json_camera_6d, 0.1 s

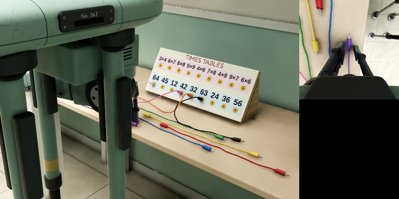R -74 79 1341, 12 95 30, -61 31 -73, 26. Base. Camera 636, 3 -92 -40
{"arm": {"position": [-0.074, 0.079, 1.341], "rotation": [0.784, 0.093, -0.613, -0.608, 0.307, -0.732], "gripper": 0.026}, "base": [0.000, 0.000, 0.000]}

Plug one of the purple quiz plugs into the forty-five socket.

{"arm": {"position": [-0.074, 0.082, 1.343], "rotation": [0.784, 0.084, -0.615, -0.608, 0.298, -0.736], "gripper": 0.000}, "base": [0.000, 0.000, 0.000]}
